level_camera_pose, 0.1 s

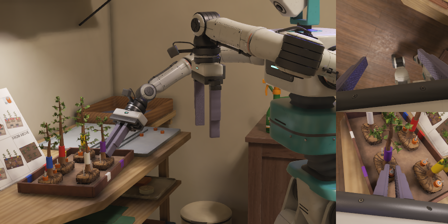R -216 506 1808, -51 67 -55, -73 0 68, 14. L 93 327 1396, 0 100 0, -21 0 98, 128. Base. Camera 559, 0 20 98, 100 2 0
R446626702449567445427500568014 L523582599500600500479500598128 B500500500

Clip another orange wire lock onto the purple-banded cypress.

R446626702449567445427500568029
